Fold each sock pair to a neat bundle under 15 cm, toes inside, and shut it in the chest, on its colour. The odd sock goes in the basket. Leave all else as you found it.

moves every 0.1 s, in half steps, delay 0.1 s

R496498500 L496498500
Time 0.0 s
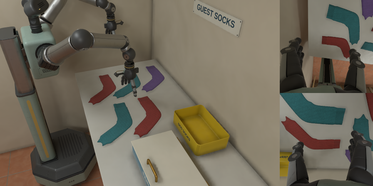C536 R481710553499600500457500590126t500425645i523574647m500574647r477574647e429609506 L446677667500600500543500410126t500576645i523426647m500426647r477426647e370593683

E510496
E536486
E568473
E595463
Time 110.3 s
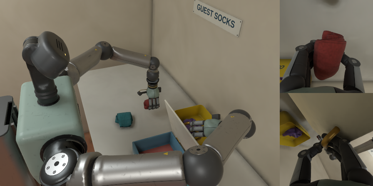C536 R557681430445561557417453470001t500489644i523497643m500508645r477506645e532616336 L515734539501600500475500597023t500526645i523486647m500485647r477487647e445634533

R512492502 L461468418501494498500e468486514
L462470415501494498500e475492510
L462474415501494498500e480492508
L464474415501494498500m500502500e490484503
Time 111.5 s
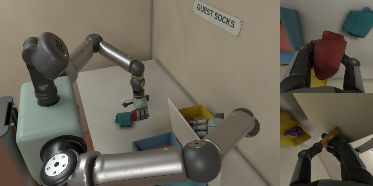C536 R558681430444561556417453470002t500488645i523497643m500507646r477506645e532616339 L498721499506600502466500594022t500526645i523486647m500486647r477487647e436627537

hold
hold
L496498499
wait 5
L503494480e525486488
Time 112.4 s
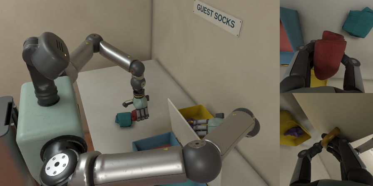C536 R558681431444561556417453470002t500488645i523497643m500508646r477506646e532616339 L498721499506600502467500594022t500526645i523486647m500486647r477487647e436627537

L509492461e541472480
Ri500499500m500497499r500500501 L519488439e559474470
L523486421
L529486406e580478454
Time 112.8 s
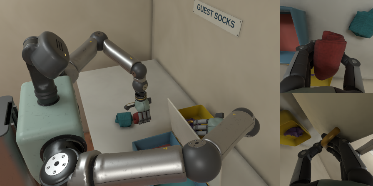C536 R558681431444561556417453470002t500488645i523496643m500508646r477506646e532616339 L502720488506600502466500594022t500526645i523486647m500486647r477487647e447622531

Ri500501501 L529488400e587470439
L532490397e587478433
L531492399e581492431
L532492397e579500426
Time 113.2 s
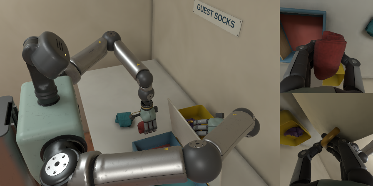C536 R558681431444561557417453470002t500488645i523497644m500508646r477506646e532616339 L510718466506600502466500594022t500526645i523486647m500486647r477487647e465617518

L531494401e571502425
L527508410e564514427
L525526424e555524433
L517546447e541534451
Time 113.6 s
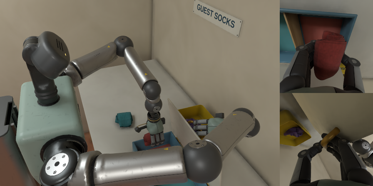C536 R558681431444561557417453470002t500488645i523497644m500508646r477506646e532616339 L516719448506600502466500594022t500526645i523486647m500486647r477487647e476617506

Rt500515492 L511562470
L504570489
L503570499
L499572502
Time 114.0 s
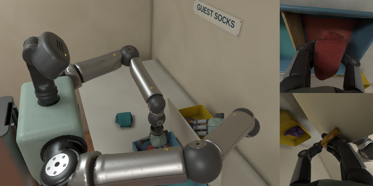C536 R558681431444561557417453470002t500488645i523497644m500507646r477506646e532616339 L519733443506600502467500594022t500526645i523486647m500486647r477487647e483626498

L499568502
L500552500
L500534500
L498514499
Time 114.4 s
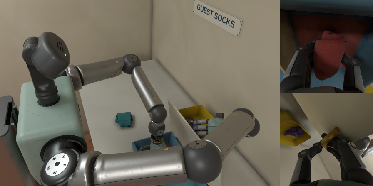C536 R558681431445561557417453470002t500488645i523497644m500507646r477506646e532616338 L519746443506600502467500594022t500526645i523486647m500486647r477487647e485636496

hold
hold
L497498501
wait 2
L495498502
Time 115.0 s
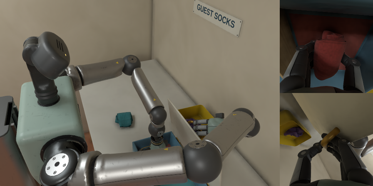C536 R558681431445561557417453470002t500488645i523497644m500507646r477506646e532616339 L520748443506600502467500594022t500526645i523486647m500486647r477487647e485637496

hold
hold
L498498499
Rt500516491i500500499m500498499
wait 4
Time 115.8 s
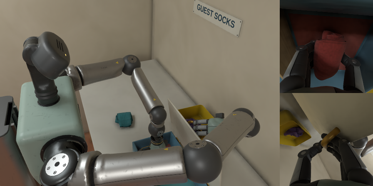C536 R558681431444561557417453470002t500488645i523496643m500508646r477506646e532616339 L519748443506600502467500594022t500526645i523486647m500486647r477487647e485637496

hold
Ri500502501
Lt500501501i500498501m500499501r500499501
Lt500517505i500479505m500480505r500479505
Lt500539503i500456504m500457504r500454504
L496496499t500546498i500453500m500453500r500447499
L496496499i500451493m500461494r500459494
Lt500520495i500469492m500476494
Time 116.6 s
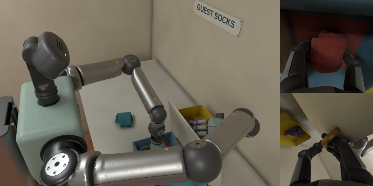C536 R558681431444561556417453470002t500488645i523497643m500508646r477507646e532616339 L519747443506600502467500594088t500556650i523452653m500450653r477448652e484637497

Ri500499500 L497496501t500509497i500487496r500491497
L497494501i500498500
Li500502501
L496496499
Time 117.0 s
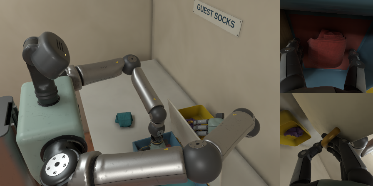C536 R558681431444561557417453470002t500488645i523497644m500508646r477507646e532616339 L519747443506600502467500594126t500574646i523424646m500426647r477426647e484637497

L496496499
hold
L498494499
hold
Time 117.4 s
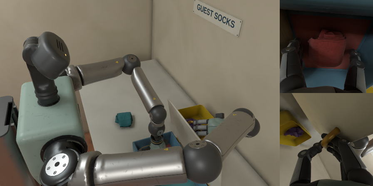C536 R558681431444561557417453470002t500488645i523496643m500508646r477507646e532616338 L519747443506600502467500594126t500576645i523426647m500426647r477426647e484637497

L496496501
L496496501
hold
L498496499
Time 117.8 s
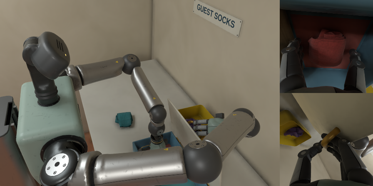C536 R558681431444561557417453470002t500488645i523496643m500508646r477507646e532616338 L519746443506600502467500594126t500576645i523426647m500426647r477426647e484636497

L496488499
L496472501
L494452500
L492434499
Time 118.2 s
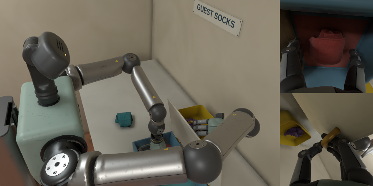C536 R558681431444561557417453470002t500488645i523496643m500508646r477507646e532616338 L519743443506600502467500594126t500576645i523426647m500426647r477426647e484635497

Ri500501500m500499500 L492422499
L491420501
L489424513e483444513
L481434536e471432524
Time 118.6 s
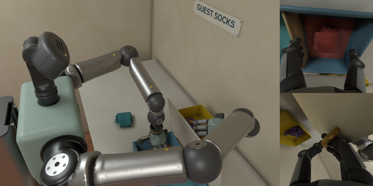C536 R558681431444561557417453470002t500489645i523497643m500508646r477507646e532616338 L518728443506600502467500594126t500576645i523426647m500426647r477426647e482626500

L472450562e458450542
L466476585e447480562
L463492599e437498571
L462498601e431502569
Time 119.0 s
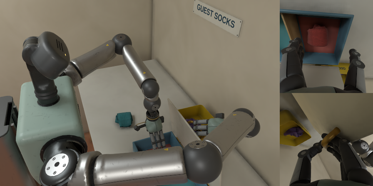C536 R558681430444561557417453470002t500489645i523497643m500508646r477507646e532616338 L512718458506600502467500594126t500576645i523426647m500426647r477426647e469615514

L462498601e426502565
L461500599
L457504597502502501500
L452508593501504503500
